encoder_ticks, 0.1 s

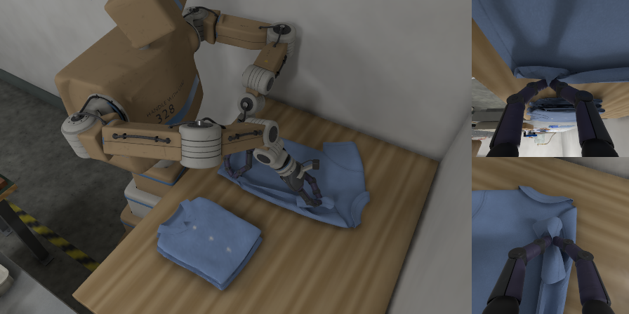R joints 104 -2 -120 78 -49 -23 -109, 578 -41 846, 66 11 -74, 17 -99 1, 0, tips 0 -5 146, 0 10 147. L joints 91 10 -94 108 -59 -4 1, 309 -39 835, -4 -47 -88, 100 -9 0, 0, tips 0 6 146, 0 -11 147. Torso joints 417. Base. Camera 622 -723 1744, -28 61 -74, 92 39 -2
3226,2022,679,2933,1491,1783,806,0,0,-5,146,0,10,147,3083,2163,983,3276,1381,2002,2058,0,0,6,146,0,-11,147,417,0,0,2048

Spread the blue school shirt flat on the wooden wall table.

3213,2016,664,2924,1544,1779,757,0,0,20,130,0,-27,123,3090,2160,976,3273,1365,2010,2062,0,0,-20,130,0,27,123,417,0,0,2048
